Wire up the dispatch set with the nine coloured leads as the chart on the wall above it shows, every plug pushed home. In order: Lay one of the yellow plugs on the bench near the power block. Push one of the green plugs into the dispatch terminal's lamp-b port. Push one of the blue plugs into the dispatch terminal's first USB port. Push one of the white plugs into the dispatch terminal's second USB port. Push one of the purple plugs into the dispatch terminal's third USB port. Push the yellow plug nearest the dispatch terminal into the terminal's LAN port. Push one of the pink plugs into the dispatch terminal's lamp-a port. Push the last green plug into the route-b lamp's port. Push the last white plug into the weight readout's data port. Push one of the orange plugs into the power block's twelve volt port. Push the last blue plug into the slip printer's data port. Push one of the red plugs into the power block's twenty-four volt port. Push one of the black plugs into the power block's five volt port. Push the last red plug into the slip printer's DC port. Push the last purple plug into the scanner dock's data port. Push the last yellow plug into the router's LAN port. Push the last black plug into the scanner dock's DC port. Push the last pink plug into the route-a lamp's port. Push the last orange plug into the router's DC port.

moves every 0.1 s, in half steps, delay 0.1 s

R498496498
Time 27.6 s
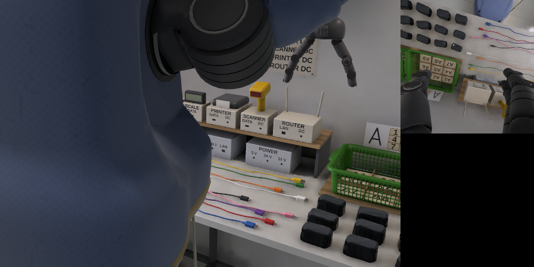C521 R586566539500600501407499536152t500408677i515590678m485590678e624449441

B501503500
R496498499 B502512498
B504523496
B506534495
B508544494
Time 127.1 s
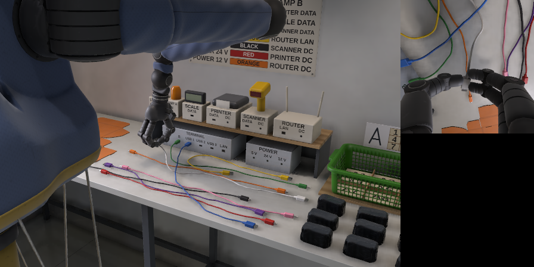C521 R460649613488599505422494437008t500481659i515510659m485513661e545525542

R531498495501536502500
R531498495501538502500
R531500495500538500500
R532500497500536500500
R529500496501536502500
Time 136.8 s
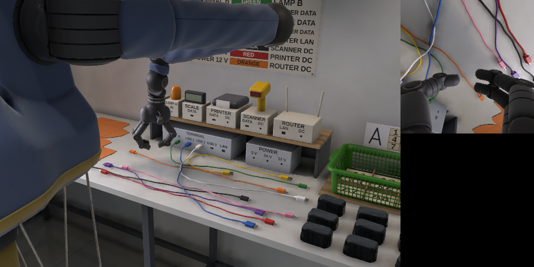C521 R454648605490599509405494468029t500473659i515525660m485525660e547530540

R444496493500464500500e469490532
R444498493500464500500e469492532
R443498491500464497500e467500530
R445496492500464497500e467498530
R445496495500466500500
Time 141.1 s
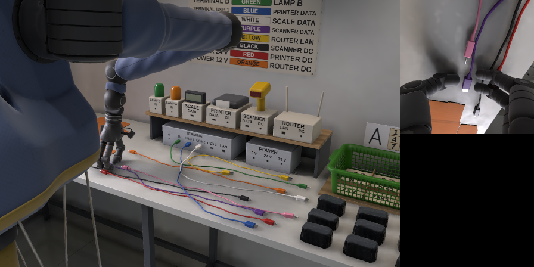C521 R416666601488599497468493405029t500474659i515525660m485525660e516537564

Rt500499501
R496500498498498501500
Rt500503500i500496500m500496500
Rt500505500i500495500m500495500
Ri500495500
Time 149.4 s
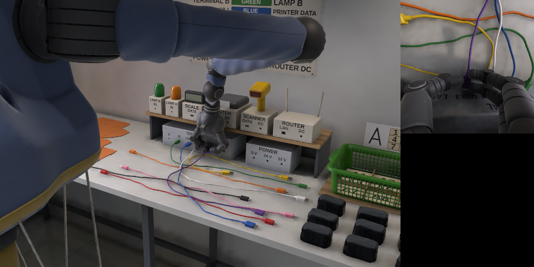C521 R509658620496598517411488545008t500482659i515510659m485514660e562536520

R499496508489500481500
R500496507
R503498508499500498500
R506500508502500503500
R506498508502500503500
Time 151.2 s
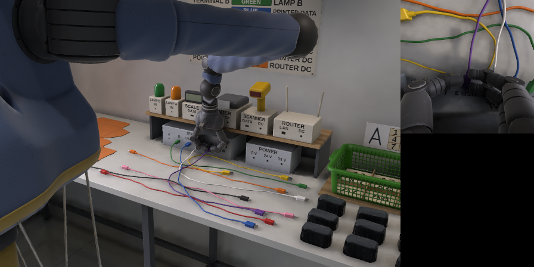C521 R509658621499599515411493545008t500482658i515510659m485514660e561535522

Rt500510495i500496497m500492496
R500498500t500501498i500505500m500502499
Rt500494500i500511501m500508500
Rt500493500i500513501m500509500
Rt500493501m500509501
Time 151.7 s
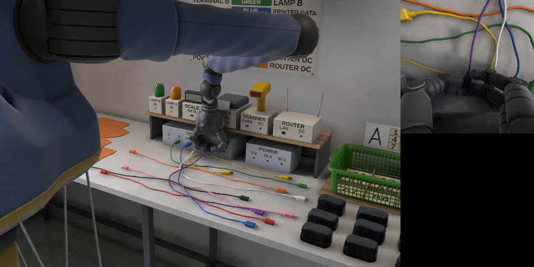C521 R510658621499599515411493545019t500478658i515519660m485518659e561535521

Rt500497500i500504500m500508501
hold
R496494501t500501500m500505501
R493480493
R486464483m500502501
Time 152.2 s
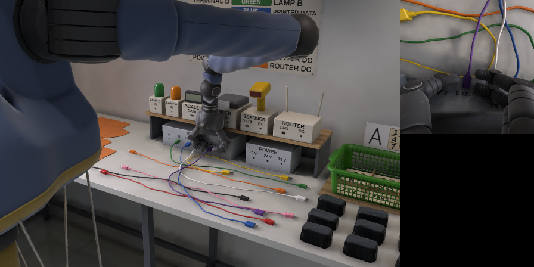C521 R509657621499599515411493545027t500475658i515523660m485526660e562535521

R476460466m500499500
R471466452500500500500m500497500e513486481
R474476460m500496500e513488481
R483484475
R490492485
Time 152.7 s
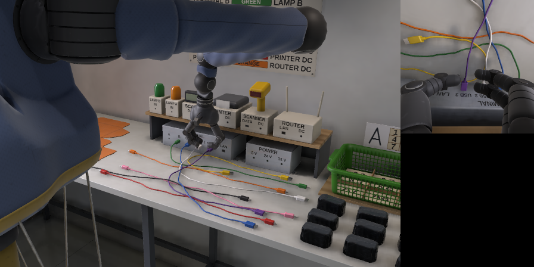C521 R504649612499599515411492545025t500476658i515523660m485523660e565531516

R491494491
hold
hold
hold
R489494481500502500500
R481492462500504500500t500499500i500501500m500501500
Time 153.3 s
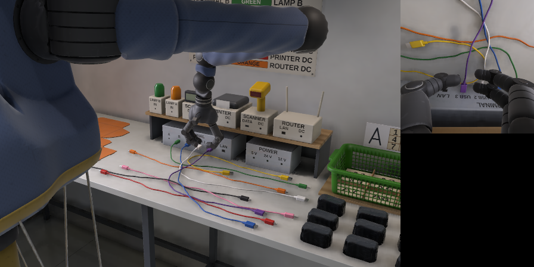C521 R503649610499599515411492545025t500476658i515523660m485523660e565530515

R485492454500514500500
R496494456499526498500
R509496467499534498500e506498488
R517498478499536498500e506500488
R519498482497536500500e506504488
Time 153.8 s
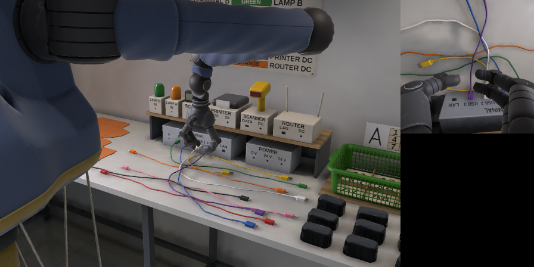C521 R503648600503599515422493563027t500475658i515524660m485524660e568530511

R519496482497536500500
R521498481499536498500
R522496482499536498500e504484495
R520498483499536498500e501470502
R518496485499536498500e502478499
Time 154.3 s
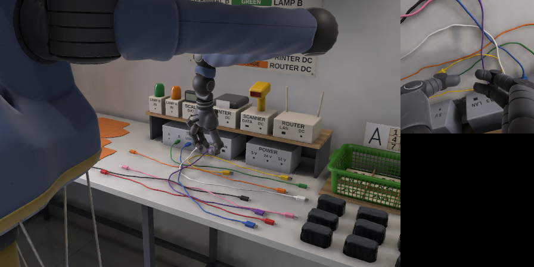C521 R509648595507599511448494585027t500475658i515524660m485524660e569527509

R519496482497534500500e500492497
R521496481497534500500e502484496
R521498481497536500500e502478499
R521494485499536498500e502480499
R519498482499536498500e504494495
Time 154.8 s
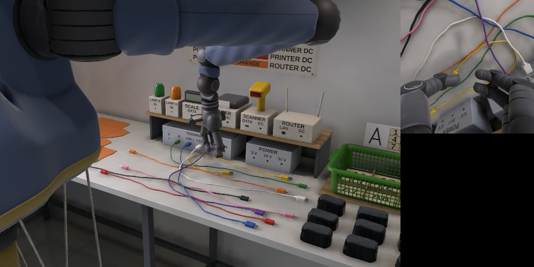C521 R515648591510599507479496598027t500475658i515524660m485524660e570522508

R520494483497536500500e504488495
R521500481497534500500
R520508483499534498500
R514530485499528498500e500506503
R510544490500520500500e496506508
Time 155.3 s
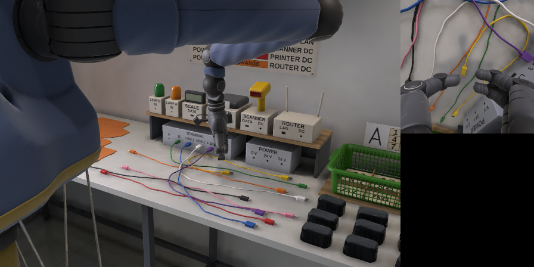C521 R521650586512599502511497599027t500475658i515524660m485524660e570521507

R504540495500510500500e498518504
R499528496
R497512500
R499506498
hold
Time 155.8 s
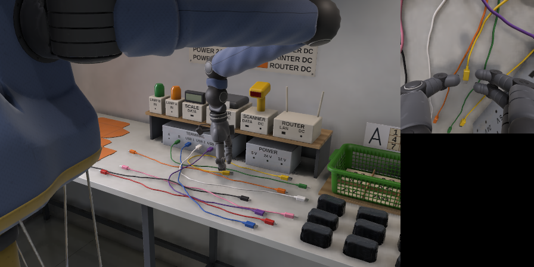C521 R522658585512599501518497598027t500475658i515524660m485524660e570525508

hold
hold
R497498500503494500500
R498498497506490501500
R499500496507488503500
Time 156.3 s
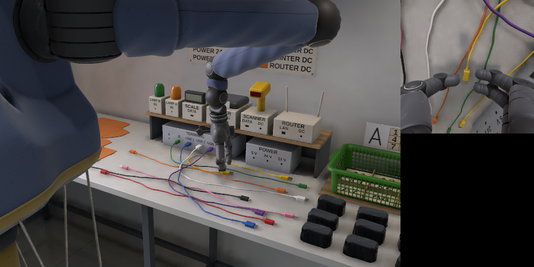C521 R522659585512599502515496599027t500475658i515524660m485524660e571525506

R499500496508486504500
R499500496510484503500
R498498497511484505500
R500498497509486506500
R500498497508486504500
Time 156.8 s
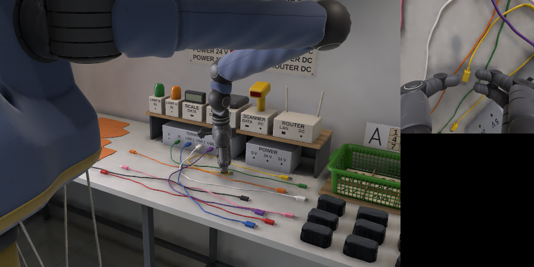C521 R523660585507599511502489599027t500475658i515524660m485524660e575526497

R500500497508486504500
R500500497509484506500
R500500497509484506500
R499500496509486506500
R498500497507486507500
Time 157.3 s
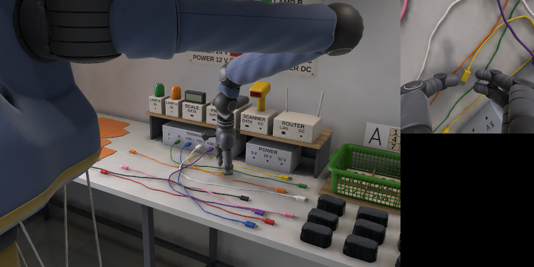C521 R523660585501598519488481598027t500475658i515524660m485524660e578528488

R500500497507486507500e509506467
R499508498
R499514498504496502500
R497512500
R498506501
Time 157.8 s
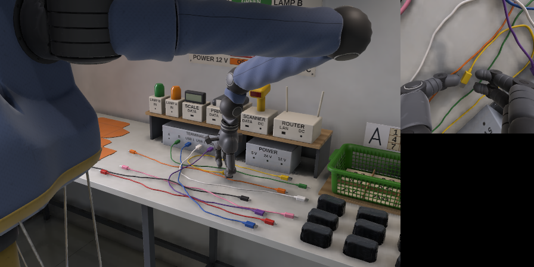C521 R523663584495597523481476595027t500475658i515524660m485524660e579529483

R499500508
R502498516
R503498522
R503498522
R503496522e496498515
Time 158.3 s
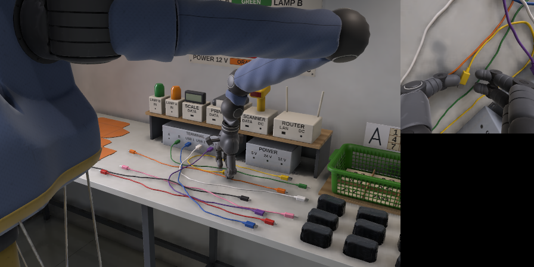C521 R524664588495597523481476595027t500475658i515524660m485524660e578530486

R503496522e494496519
R503498522
R503498518
R502498513
R500494507
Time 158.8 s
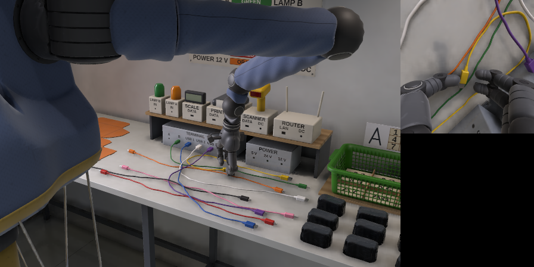C521 R526664594495597523481476595027t500475658i515524660m485524660e577529490

R497486495499502498500
R492476486
R492480489495506496500
R493488497493512493500
R492494503490512492500
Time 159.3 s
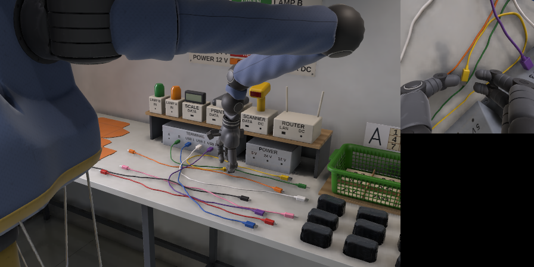C521 R525660592498598521484479596027t500475658i515524660m485524660e577528493

R492496503490512492500
R494494502490514492500
R494494502490514492500
R494494502490514492500
R494494502490514492500e481492543
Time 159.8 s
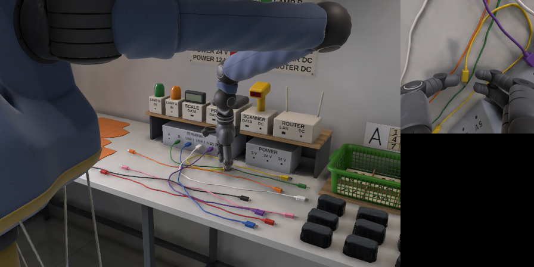C521 R524660593506599512496488599027t500475658i515524660m485524660e572526503

R494494502490512492500
R494494502489512495500
R494496499492510496500
R497496500495508496500
R497496500496504498500
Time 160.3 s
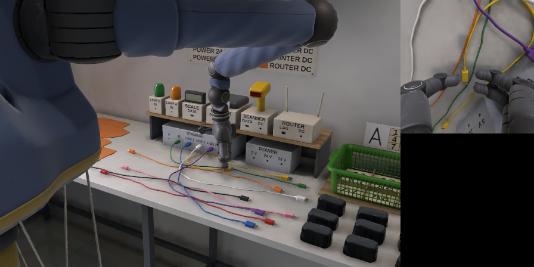C521 R524659593511599503506496600027t500475658i515524660m485524660e568525511

R496496501496502498500
hold
hold
R498498497
hold
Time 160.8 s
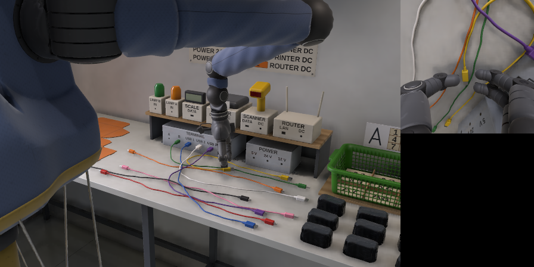C521 R523659593512599501508498600027t500475658i515524660m485524660e567525513

hold
hold
R497496500
R497494500503500500500
hold
hold
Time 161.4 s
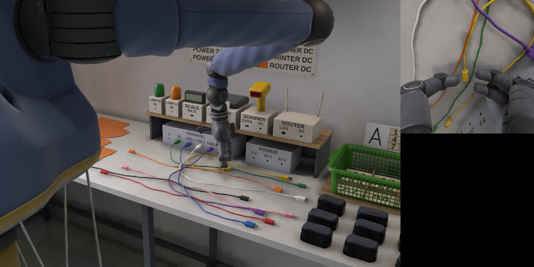C521 R523659593512599502508497600027t500475658i515524660m485524660e568525512

hold
R497498500500494500500t500492500i500508500m500509500
R497498500501488502500t500491501
R500500500502486503500t500493500
R500500500502486503500
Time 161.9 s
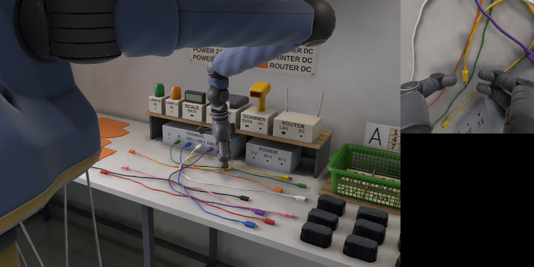C521 R523659593510599504501496600042t500467659i515531660m485532660e568525511

R499500498502484503500
R497498500502484503500
R498498501502484503500e506498488
R498498501502484503500
R497500500501486504500
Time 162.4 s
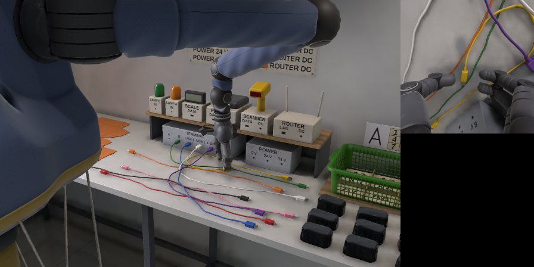C521 R524660594507600507486494599044t500466658i515532660m485533660e570525508

R497500500501486504500
R500500500502484503500
R500498500502484503500
R499498498501484504500
R498498501501486504500
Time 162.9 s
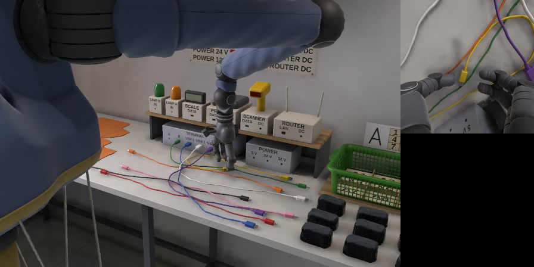C521 R524660594502600508472493596044t500466658i515532660m485533660e571525505

R498500501502486503500
R498500501502484503500
R499500498501484504500
R500500500501486504500e502496496
R498504501501488504500
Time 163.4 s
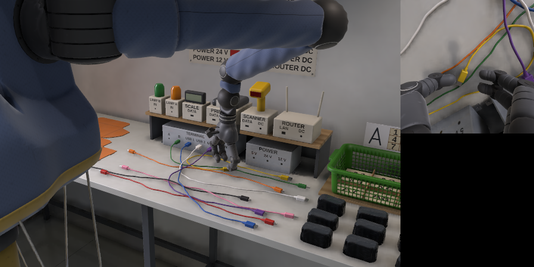C521 R524661594497600509459491591044t500466658i515532660m485533660e572525503

R498508501501490502500
R498514497501494502500
R496514498
R497510500500500500500
R498504497
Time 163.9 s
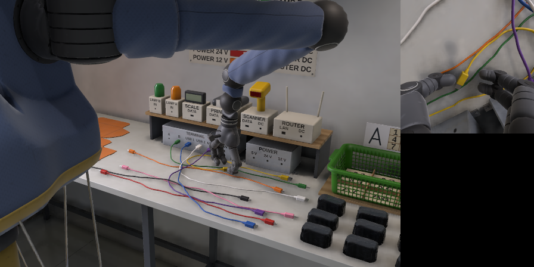C521 R524665594495599509455490589044t500466658i515532660m485533660e572526503

R498500490
R498496480
R499496474
R499496474
R498498484
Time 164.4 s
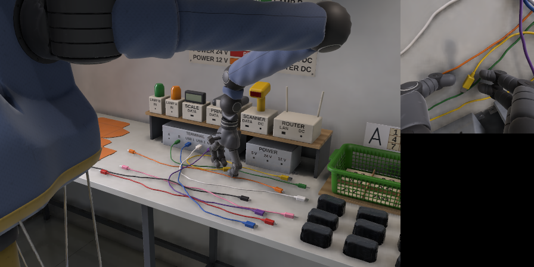C521 R524665589496599509455490589044t500466658i515532660m485533660e574527499

hold
hold
hold
R499496488
R498496477
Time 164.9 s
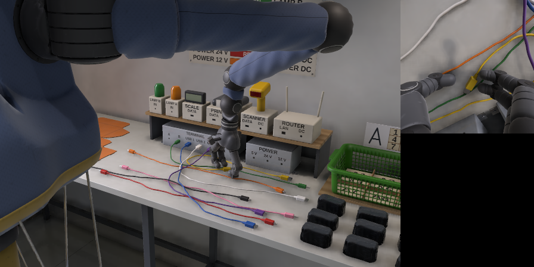C521 R524665588496599509455490589044t500466658i515532660m485533660e574527498

R499496474
R499498481
R498498487
R497496492t500506500i500496500m500495500
R497484500500502500500t500507500i500495500
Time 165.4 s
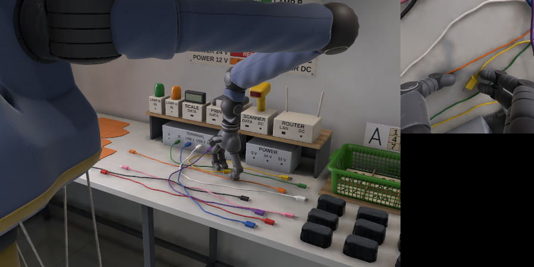C521 R524665584495599509455490589042t500467658i515532660m485532660e576527494

R497472507499504498500i500495500m500495500e499482506
R497476507499510496500t500503500i500495500m500495500
R495488506499514496500t500502500i500496500
R495492506498516494500t500497500i500499500m500499500
R497494507498516494500t500501499i500498499m500498499
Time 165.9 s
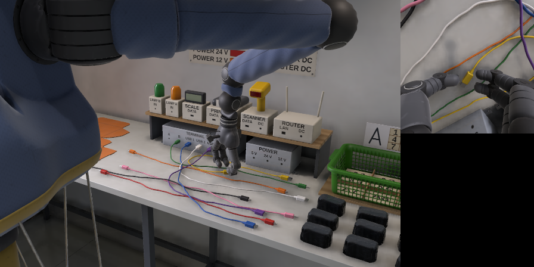C521 R524661585499600509464492593029t500473658i515525660m485525660e575524497

R497494507498516494500t500501500i500499500m500499500
R496494505498516494500t500502500i500498500m500498500
R495492506498516494500t500504499i500496499m500496499
R496494505498516494500t500501500i500500501m500500501
R496494505498516494500m500501500
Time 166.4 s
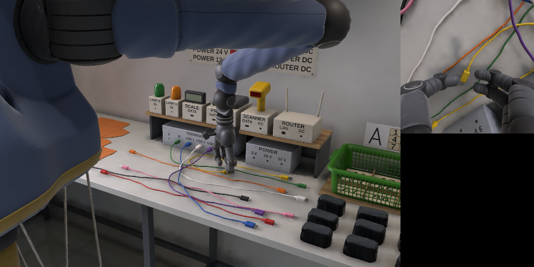C521 R524660587505600507478494597024t500476658i515522659m485522660e573524502

R496494505498516494500t500499501i500502501
R496494505498516494500
R495494506498516494500
R496494505497512495500
R497496502498508497500e489496520
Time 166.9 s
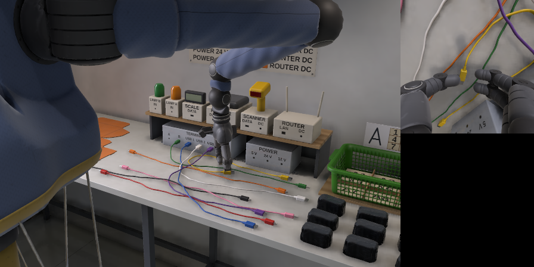C521 R524659589511599504492497600027t500475659i515524660m485524660e570525508

hold
R497496500499502498500
hold
hold
hold
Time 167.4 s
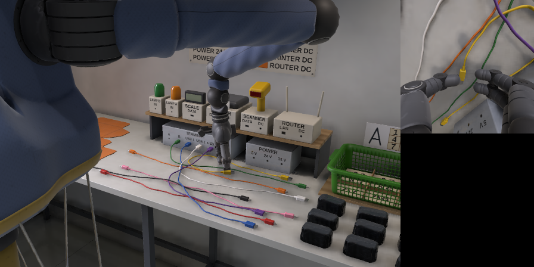C521 R524659589512599503494498600027t500475659i515524660m485524660e569524510

R496494491502500499500
R494492485502498499500
R494494485
R496496491500498500500
hold
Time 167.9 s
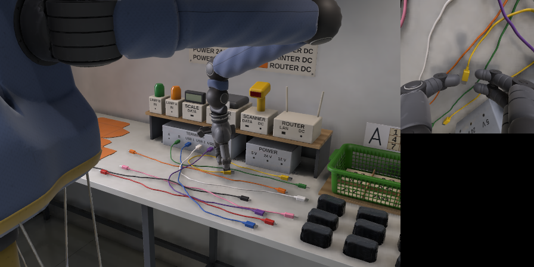C521 R523659586512599504493497600027t500475659i515524660m485524660e570523507

hold
hold
R513506494504498499500
R526516492509496499500
R523522491507496500500
R512522496506498501500
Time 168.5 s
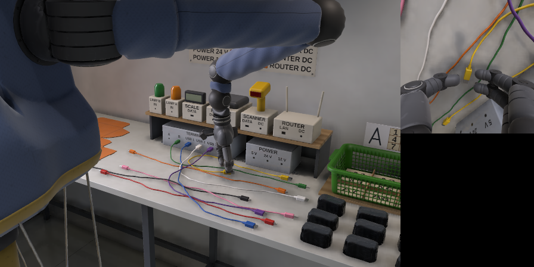C521 R527662585512599507491494599027t500475659i515524660m485524660e573525502

R503522500
R497520500
R487508499
R477502499
R476502500t500499501e492502516
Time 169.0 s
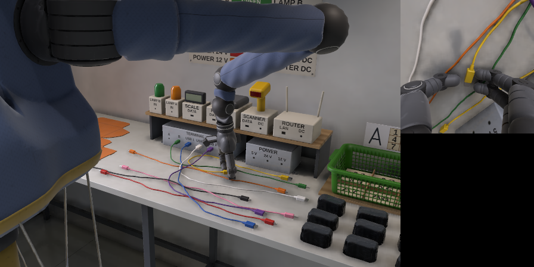C521 R527666585512599509490492599026t500475658i515523660m485524660e572528502

R478500501
R483500500i500501501
R487500499
hold
Rt500499502
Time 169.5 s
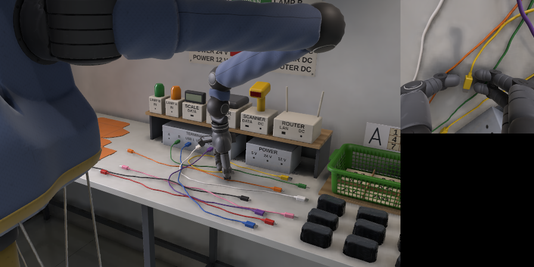C521 R523666586512599509490493599026t500475658i515523660m485524660e571528505

Ri500502501
Rt500498502
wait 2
R497498502i500501501
R497494502t500503501i500497501m500496500
R497494502t500505500i500495500m500495500
Ri500494499m500495500
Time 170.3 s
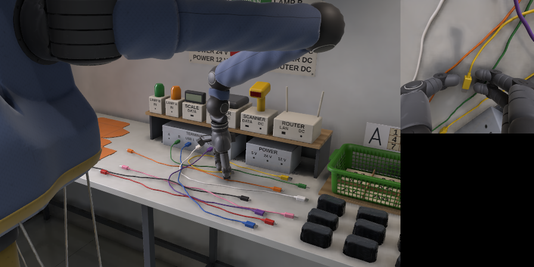C521 R523665586512599509490492599023t500477659i515522661m485521660e571528505

Rt500504499i500494499m500495500
Rt500503500i500495500m500495500
R497496500t500503500i500495500m500495500
Rt500503500i500495500m500495500
Rt500504500i500495500m500495500
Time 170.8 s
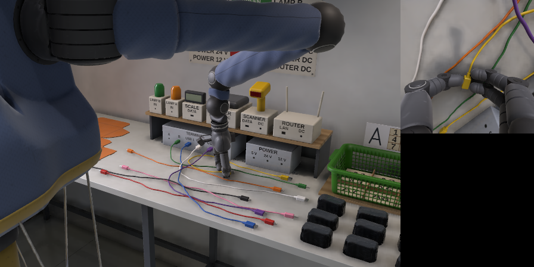C521 R523665586512599509490492599010t500482659i515515660m485514660e571527505

Rt500499500i500495500m500501500
Rt500503498i500497499m500497499
Rt500509495i500493496m500493496
Rt500514492i500490494m500488494
Rt500515492i500489494m500488494
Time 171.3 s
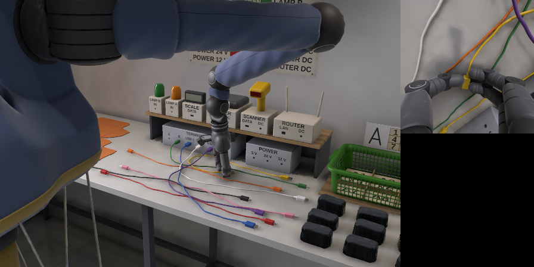C521 R523665586512599509490492599007t500483659i515511660m485513660e571527505

hold
Rm500487494
hold
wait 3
R497488500
R494476499
